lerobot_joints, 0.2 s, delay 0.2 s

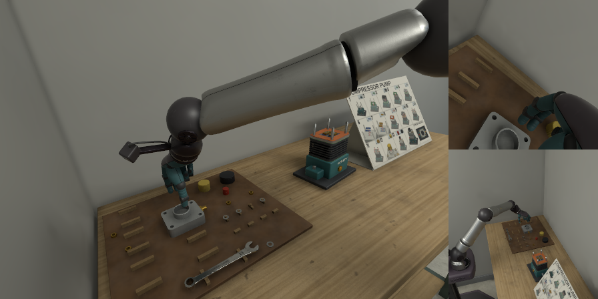R joints -15 44 33 68 -57 51 61, 639 334 115, 0 0 -100, 100 4 0, 62, tips 15 9 124, 23 85 125, 6 86 125, -10 40 67, -22 39 60. Torso joints 595. Base. Camera 183 429 417, 82 -42 -40, -48 -87 -9
{"j1.pos": -15.4, "j2.pos": 44.4, "j3.pos": 33.3, "j4.pos": 68.1, "j5.pos": -56.9, "j6.pos": 50.9, "j7.pos": 61.5, "grip.pos": 65, "thumb_x.pos": 14.8, "thumb_y.pos": 8.6, "thumb_z.pos": 124.4, "index_x.pos": 23.3, "index_y.pos": 85.5, "index_z.pos": 125.5, "middle_x.pos": 6.3, "middle_y.pos": 85.7, "middle_z.pos": 125.3, "ring_x.pos": -9.7, "ring_y.pos": 40.1, "ring_z.pos": 66.6, "little_x.pos": -21.7, "little_y.pos": 39.2, "little_z.pos": 60.0, "t1.pos": 595.0, "forward.pos": 0.0, "left.pos": 0.0, "turn_left.pos": 0.0}

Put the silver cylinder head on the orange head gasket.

{"j1.pos": -15.2, "j2.pos": 45.5, "j3.pos": 32.9, "j4.pos": 67.4, "j5.pos": -57.2, "j6.pos": 50.2, "j7.pos": 61.1, "grip.pos": 65, "thumb_x.pos": 14.8, "thumb_y.pos": 9.0, "thumb_z.pos": 124.4, "index_x.pos": 23.2, "index_y.pos": 85.5, "index_z.pos": 125.5, "middle_x.pos": 6.4, "middle_y.pos": 85.1, "middle_z.pos": 125.2, "ring_x.pos": -10.1, "ring_y.pos": 40.2, "ring_z.pos": 65.9, "little_x.pos": -21.3, "little_y.pos": 39.2, "little_z.pos": 59.4, "t1.pos": 594.9, "forward.pos": 0.0, "left.pos": 0.2, "turn_left.pos": 0.0}
